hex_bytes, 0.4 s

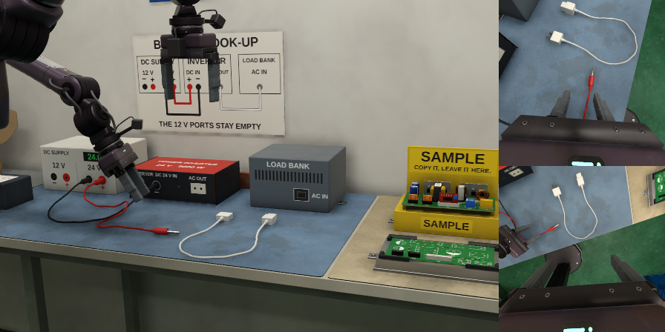R -123 125 1199, 0 100 0, 81 0 -59, 110. L -274 374 1365, 49 87 -6, -13 0 -99, 44. Base. Camera 468, -1 23 97, 100 4 0

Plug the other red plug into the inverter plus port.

80180080080080080000082E8F494D75A81193598E800800800
